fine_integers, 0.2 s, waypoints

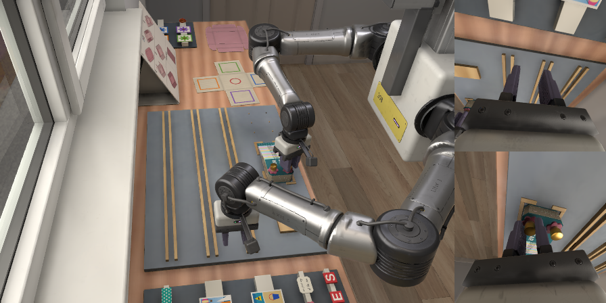R 363 39 77, 0 0 -100, 88 48 0, 19. L 553 318 115, 0 0 -100, 100 5 0, 35. Base. Camera 638 891 894, -8 -74 -66, -100 8 3
36304,3885,7742,-16057,-26957,-13,1893,55297,31825,11466,-21653,-22748,8,3466,0,0,0

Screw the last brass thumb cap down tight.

36333,3859,7802,-22188,-22188,-26,901,55251,31695,11460,-21652,-22747,9,3466,0,27,4
